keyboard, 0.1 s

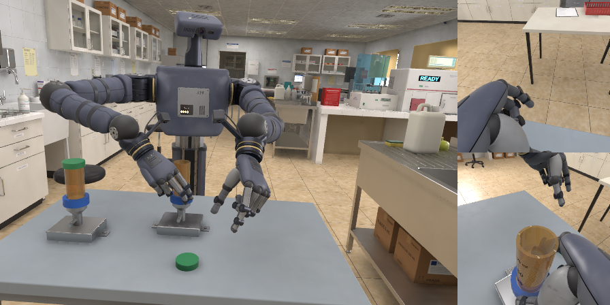R -110 309 775, 42 86 28, 57 -1 -82, 50, tips 16 14 124, 24 79 125, 6 80 125, -10 41 57, -22 41 51. L 8 274 580, -47 85 -26, -48 0 88, 47, tips 15 -4 124, 15 -89 125, 6 -43 74, -10 -40 66, -21 -39 60. Base. Camera 408, 1 24 97, 100 -5 0

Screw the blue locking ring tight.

R> d1 w1 e6 x15 L> x1
